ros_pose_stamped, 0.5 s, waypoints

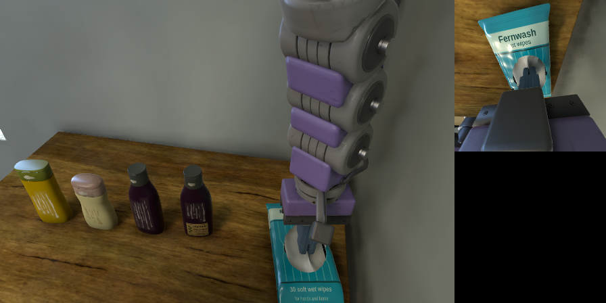R 555 -95 38, -1 0 -100, 65 -76 -1, 2. Camera 223 -217 483, 60 52 -61, 65 -76 -2
pose: {position: {x: 0.5547, y: -0.0950, z: 0.0375}, orientation: {x: -0.939, y: -0.344, z: 0.004, w: 0.003}}
gripper: {position: 0.0018}

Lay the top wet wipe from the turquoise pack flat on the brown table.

pose: {position: {x: 0.4985, y: -0.0324, z: 0.1523}, orientation: {x: -0.939, y: -0.344, z: 0.004, w: 0.003}}
gripper: {position: 0.0000}
